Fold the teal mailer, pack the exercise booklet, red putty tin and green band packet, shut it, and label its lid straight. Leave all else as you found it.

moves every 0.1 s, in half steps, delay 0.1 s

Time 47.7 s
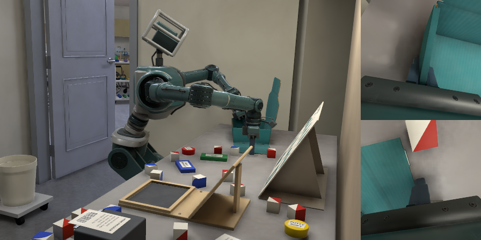C510 R581604644501600500487500401000e521535602 L598598749549587494487500401009e550527821

hold
hold
hold
hold
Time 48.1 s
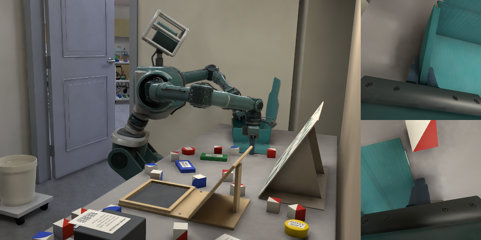C510 R581604644501600500487500401000e521535602 L598599749548587494487500401009e550527821

L503546505
L503548505
hold
L503548505
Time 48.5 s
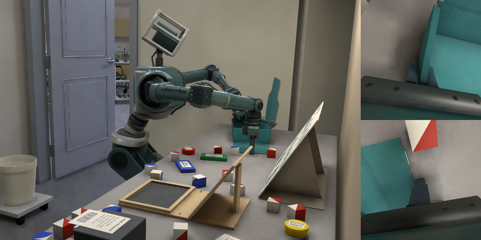C510 R581604644501600500487500401000e521535602 L598599749548587494487500401009e550528821

hold
hold
hold
R503506503499490502500 L503530503499502496490e502510499
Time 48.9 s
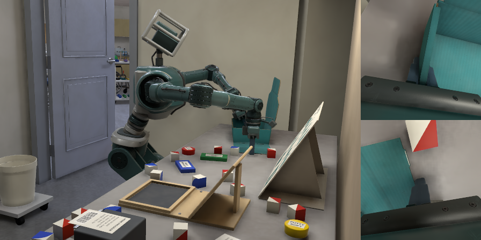C510 R581604644501600500487500401000e521535602 L598599749548588494487500401009e550528821

R505502505499480502500 L503516503e500502500
R506502510500484500500 L504512501
R505500512501494498500
R503492511500500485500
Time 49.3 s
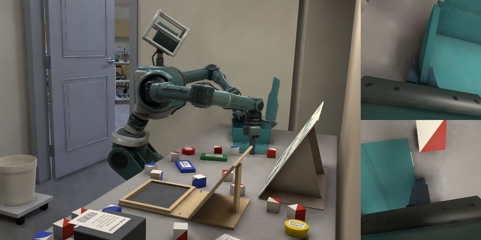C510 R581604645500600499496499400000e522534602 L598599749548588494487500401009e550527821

R503482511501500473500
R503472513501498465500
R504468518502500463500 L502512501
R502464523501514473500
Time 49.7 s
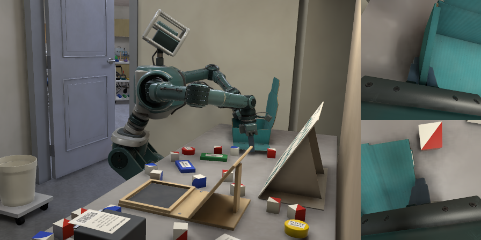C510 R582599646522598498495499400000e515533597 L598599749548588494487500401009e550527821

R500464529502526486500
R502466532503520497500
R503470534
R505478536
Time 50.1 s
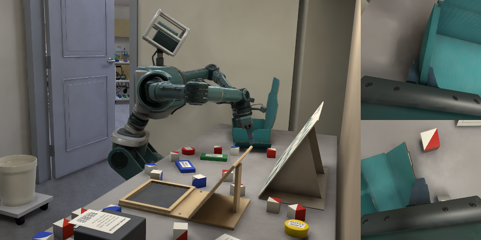C510 R582592650527596494482499402000e517531599 L598599749548588494487500401009e550527821

R508488541
R511496551505494514500e543488534
R515506560505488526500e557488549
R519508559505492535500
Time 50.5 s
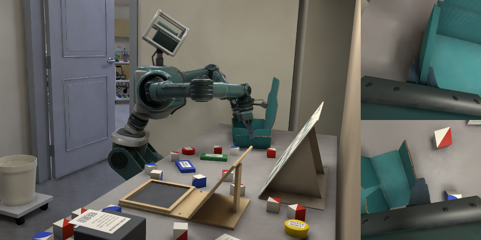C510 R584590659518598497486499401000e525528605 L598599749548588494487500401009e549527821

R517512554505498535500
R512530532506500524500
R507548506503500511500
R501558490501500504500
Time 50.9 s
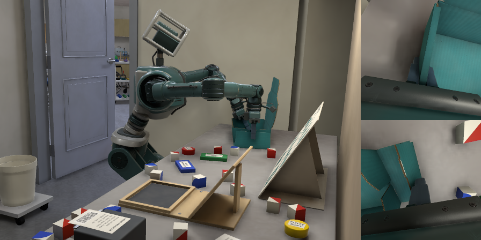C510 R586595666501600500487500401000e534531613 L598599749547588494487500401009e549527821

R499554487
R500542492
R502528501
R501508504
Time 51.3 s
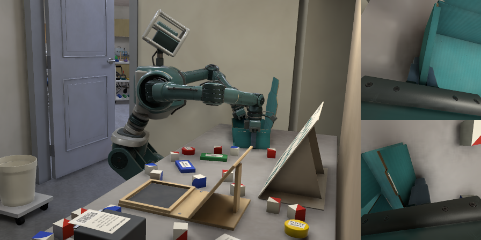C510 R586602664500600500487500401000e533534613 L598599749547588494487500401009e549527821

R500492506
R501480511
R503468513
R501464519
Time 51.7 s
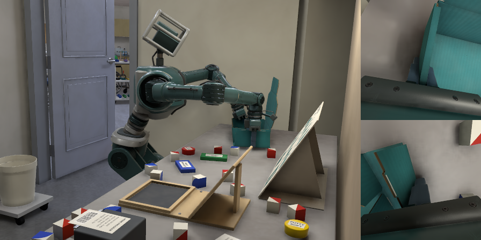C510 R586599664500600499487499401000e534533613 L598599749547588494487500401009e549527821

R501460525
R504456532
R505454536
R503452542e513472522
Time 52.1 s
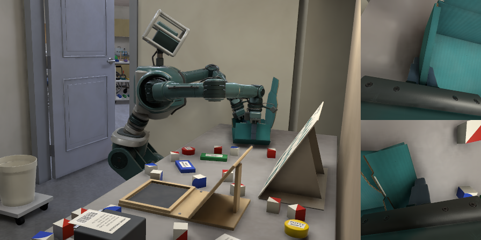C510 R587590669500600499487499401000e535529616 L598599749547588494487500401009e549527821

R505454545502500499512
R505462549
R505474549502500501524
R506486545
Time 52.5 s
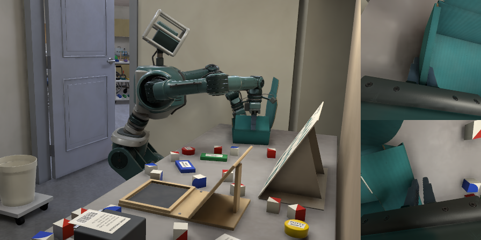C510 R588582678500600500487500401020e539524622 L598599749547588493486500401009e549527821

R506494539500498500520
R506500533
R505506528
R503520521
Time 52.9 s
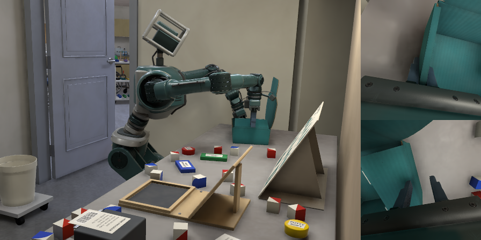C510 R589581685500600500488500401039e542524627 L598599749547588493486500401009e549527821

R503534513
R502544515
R504550518501502498496
R508544510498502485500
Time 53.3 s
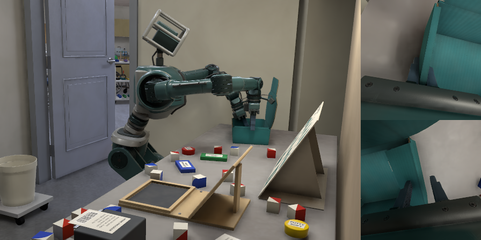C510 R589588689500600500488500401036e544527630 L598599749547588493486500401009e549526821

R513534499496500470494
R517528490493500463500
R518526486494500461494
R518526486495500464500e490498483
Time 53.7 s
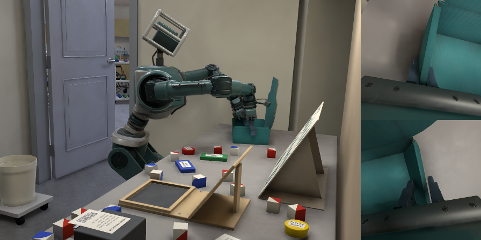C510 R592593689524597498488501401025e542528626 L598599749547588493487499401009e550526821

R519528482495502465491
R519526482493502465500
R516526486494500467481
R511520489495500480500
